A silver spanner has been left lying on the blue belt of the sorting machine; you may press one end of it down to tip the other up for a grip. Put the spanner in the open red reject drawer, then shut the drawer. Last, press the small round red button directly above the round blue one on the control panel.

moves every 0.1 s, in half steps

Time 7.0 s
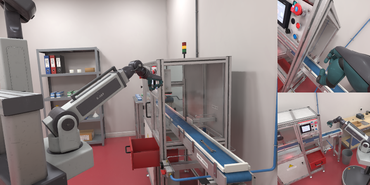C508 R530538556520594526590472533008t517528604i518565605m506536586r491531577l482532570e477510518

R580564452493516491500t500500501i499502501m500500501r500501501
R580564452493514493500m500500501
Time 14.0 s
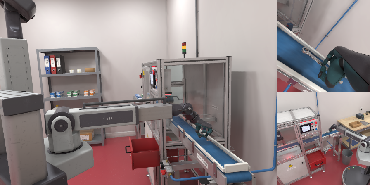C508 R595609524508600502599492508000t518537603i519558604m507533571r492529564l483531557e540561510

hold
hold
R488496500502500500500
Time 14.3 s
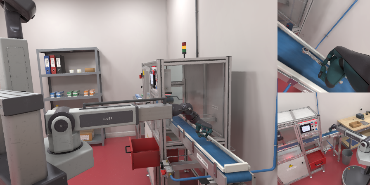C508 R595609524508600502599492508000t518537603i519558604m507533571r492529564l483531557e540561510

R472488500
R452474505504498499500
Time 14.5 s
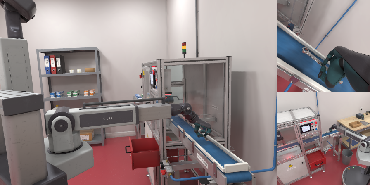C508 R592608524508600503599491508000t518537603i519558604m507533571r492529564l483531557e537561509

R439462511508496501500
R426452519515492504500
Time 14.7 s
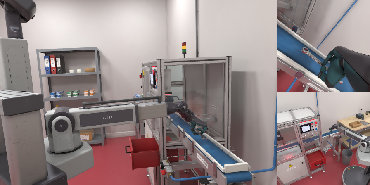C508 R586604525508599506599491509000t518537603i519558604m507533571r492529564l483531557e531558508

R417446529517490506500
R412444535519490505500
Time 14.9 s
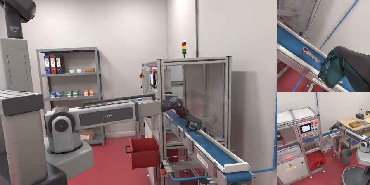C508 R577599528507599512599492512000t518537603i519558604m507533571r492529564l483531557e523553507

R411448542519490507500
R412458546516488510500
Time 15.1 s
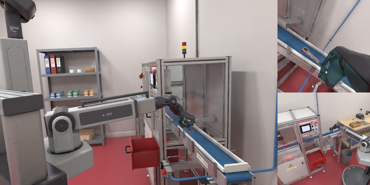C508 R568593532504598519599493515000t518537603i519558604m507533571r492529564l483531557e515549506

R411468552514488510500
R410476558512490512500
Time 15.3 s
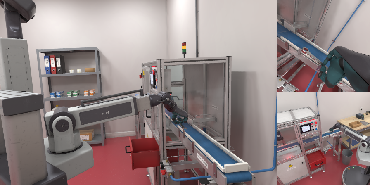C508 R558589537500597524598495519000t518537603i519558604m507533571r492529564l483531557e508546508

R410486562508490513500
R415496565504492514500t498503499i501494496m500500499
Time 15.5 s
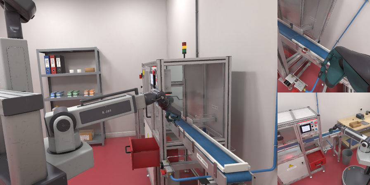C508 R548588543496596526598499522000t518537603i519558604m507533571r492529564l483531557e501545511

R415504569502492514500
R418510575500494512500
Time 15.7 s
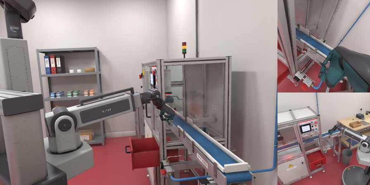C508 R539588550491596527597503524000t517537604i519558604m507533570r492529564l483531557e496544515

R422516576499496510500
R427522580499498510500
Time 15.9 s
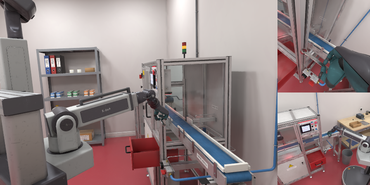C508 R530590558487596526597506525000t517537604i519558604m507533570r492529564l483531557e490545521

R429528581498498510500
R433534583497500509500
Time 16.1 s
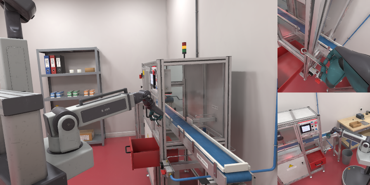C508 R522592567484595525596510526000t517537604i519558604m507533570r492529564l483531557e485546528

R440538584497502507500
R444542585497502505500
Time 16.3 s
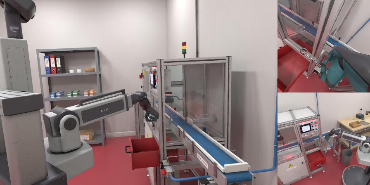C508 R516597576482595524596512525000t517537604i519558604m507533570r492529564l483531557e480549536

R450546586496502503500
R456552587496504503500
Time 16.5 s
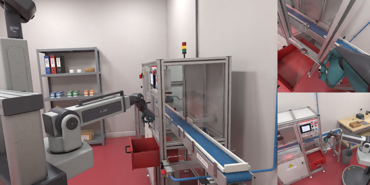C508 R510601585481595523596513524000t517537604i519558604m507533570r492529564l483531557e477553544

R465554588494504503500
R473558587492504503500
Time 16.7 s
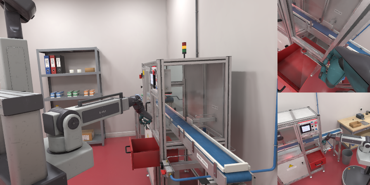C508 R506607594481596521596515522000t517537604i519558604m507533570r492529564l483531557e474557554

R479562588492504503500
R485566587490504503500
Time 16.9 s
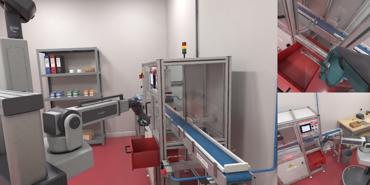C508 R503614603480596519597516520000t517537604i519558604m507533570r492529564l483531557e473562564

R493570586488504504500
R500572583486502504500
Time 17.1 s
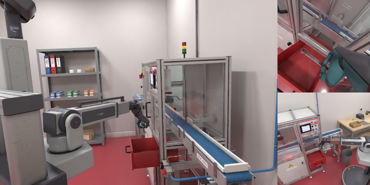C508 R502621612479597515597519518000t517537604i519558604m507533570r492529564l483531557e473567575

R506578578484502504500
R511584571484502504500
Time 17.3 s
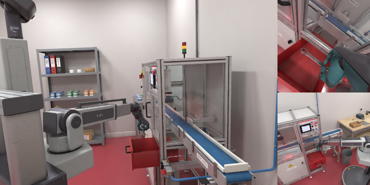C508 R502630621477597509596521516000t517537604i519558604m507533570r492529564l483531557e475573586

R513588563484502502500
R514596551488500502500
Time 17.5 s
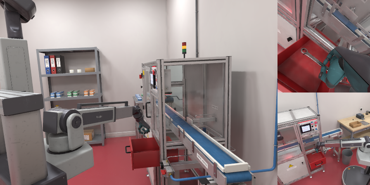C508 R503639627476597503596523514000t517537604i519558604m507533570r492529564l483531557e477581596

R512602541490500501500t500504497
R510604529492500501500
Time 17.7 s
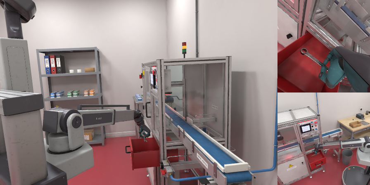C508 R504650632475597499596525513000t517537604i519558604m507533570r492529564l483531557e479590603

R507604519
R503604510498500502500
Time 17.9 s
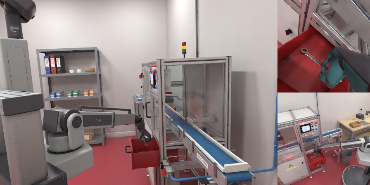C508 R505661634475597497596525512000t517537604i519558604m507533570r492529564l483531557e480600607

R503598504
R502586502
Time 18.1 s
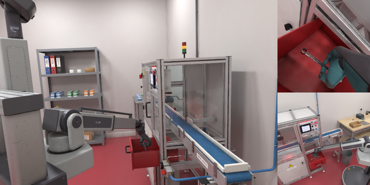C508 R505672635474596497596526512000t517537604i519558604m507533570r492529564l483531557e481610608

R502570500
R502552500500500498500
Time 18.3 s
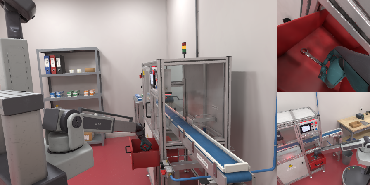C508 R505680635474597497596526512000t517537604i519558604m507533570r492529564l483531557e481617608

R502540498
R502532500
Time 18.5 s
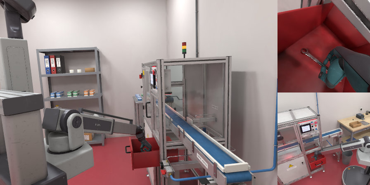C508 R505685635475597496596526512000t517537604i519558604m507533570r492529564l483531557e481621609

R502528500
R502526500
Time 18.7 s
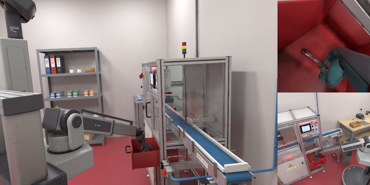C508 R505688635475597497596526512000t517537604i519558604m507533570r492529564l483531557e481624609

R500524498
R500520498
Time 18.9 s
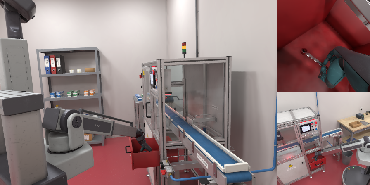C508 R505691635475597497596526512000t517537604i519558604m507533570r492529564l483531557e481626609

R502516500t500503498i501496497
R502510500t500501499i500499499r500500499
